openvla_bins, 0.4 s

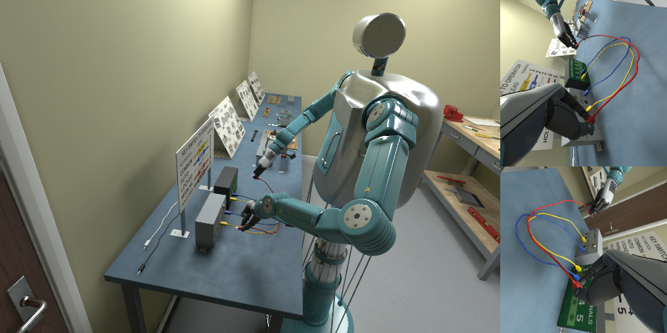R 33 44 1273, -47 69 55, -46 33 -82, 0, tips 15 37 124, 16 59 125, 6 45 65. L -22 210 962, -49 77 40, 17 54 -82, 1, tips 14 -35 124, 16 -56 126, 7 -45 65. Base. Camera 770, 8 -88 -48

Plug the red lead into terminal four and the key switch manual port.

102 149 143 131 84 104 0 128 132 126 129 123 126 128 128 127 103 136 167 125 172 151 0 129 124 126 129 132 126 128 128 127 128 128 128
